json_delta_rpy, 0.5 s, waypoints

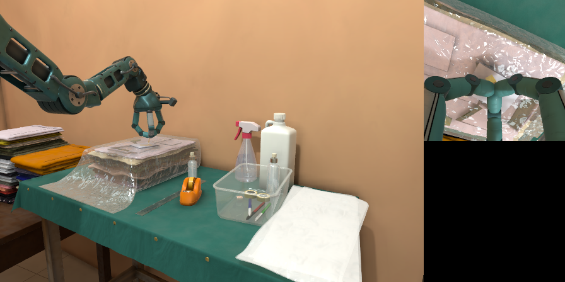R 675 109 144, 4 -3 -100, -99 13 -4, 0, tips 0 -9 137, 7 4 137, -7 4 138. Camera -76 -643 351, 81 54 -21, 55 -83 0

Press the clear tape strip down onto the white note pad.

{"arm": {"position": {"x": 3.2, "y": -1.8, "z": -6.9}, "rotation": {"roll": 0.0, "pitch": -0.1, "yaw": 0.0}, "thumb": {"thumb_x": 0.0, "thumb_y": 3.3, "thumb_z": -2.4}, "index": {"index_x": -4.6, "index_y": -2.8, "index_z": -3.3}, "middle": {"middle_x": 4.3, "middle_y": -2.6, "middle_z": -3.4}}}
